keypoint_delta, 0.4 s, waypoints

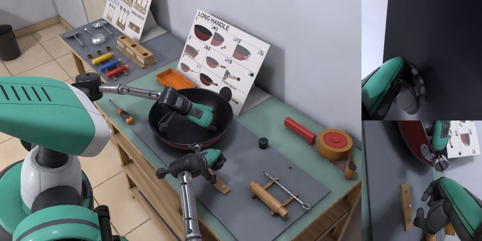R 45 901 704, 47 88 -2, 15 -6 99, 8, tips 18 31 106, 18 63 108, 6 43 74, -10 40 66, -22 39 59. L 33 937 961, 30 85 44, -83 1 55, 0, tips 17 -35 107, 19 -52 108, 7 -43 68, -10 -41 60, -21 -40 54. Base. Camera 952, -5 68 73, 100 8 0

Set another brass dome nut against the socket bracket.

R500500500t500500500i500500500m500500500r500500500l500500500 L500501500496500503504500498t501496499i500504499m500499497r500498497l500499498 B500500500
